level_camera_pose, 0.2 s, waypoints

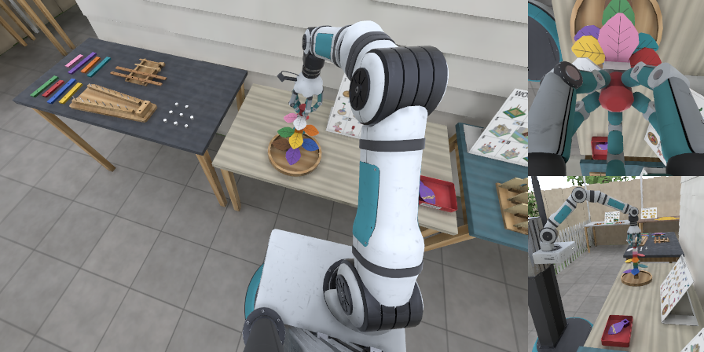R 155 616 639, 0 100 0, 93 0 38, 32, tips 0 -24 146, 23 -8 146, 15 20 146, -15 19 147, -23 -8 146. Camera 1649, 0 88 48, 100 0 0
R539654410500600500593500538032t500500500i500500500m500500500r500500500l500500500

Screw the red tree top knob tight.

R539654410501600500600499492018t500512494i483507491m488486491r512485491l517506490
